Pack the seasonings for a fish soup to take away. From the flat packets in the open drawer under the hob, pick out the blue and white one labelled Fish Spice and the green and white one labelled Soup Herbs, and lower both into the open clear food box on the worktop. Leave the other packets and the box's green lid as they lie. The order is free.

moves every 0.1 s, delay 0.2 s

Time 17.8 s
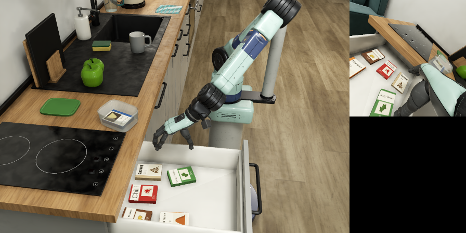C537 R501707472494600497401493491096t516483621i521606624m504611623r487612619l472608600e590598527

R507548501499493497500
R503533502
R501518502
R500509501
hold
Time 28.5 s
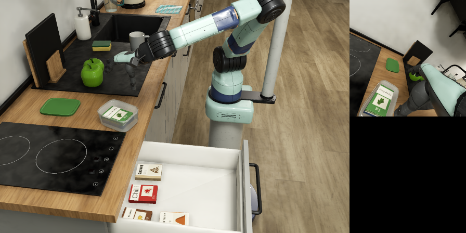C537 R452655510472595511417471548096t515486622i521607624m504608625r488608621l472606601e578594528

hold
hold
hold
hold
hold
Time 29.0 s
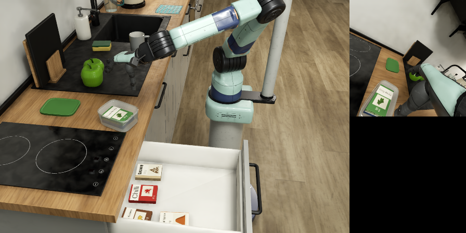C537 R452655510472595511417471548096t515486622i521607624m504608625r488608621l472606601e578594528

hold
hold
hold
hold
hold
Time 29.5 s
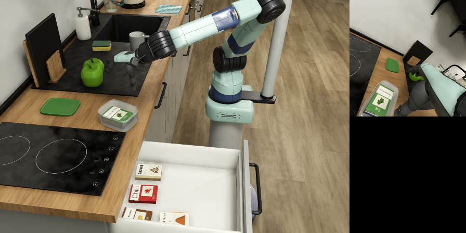C537 R452655510472595511417471548096t515486622i521607624m504608625r488608621l472606601e578594528

done
